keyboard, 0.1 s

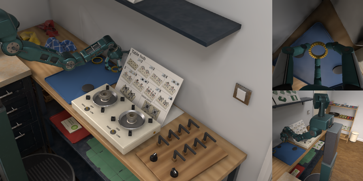R -133 1270 1800, 1 100 0, -48 1 -87, 52, tips 0 -32 152, 30 18 152, -31 18 152. Base. Camera 1343, 0 63 78, 100 0 0

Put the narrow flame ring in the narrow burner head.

> a7 r19 s9 x15
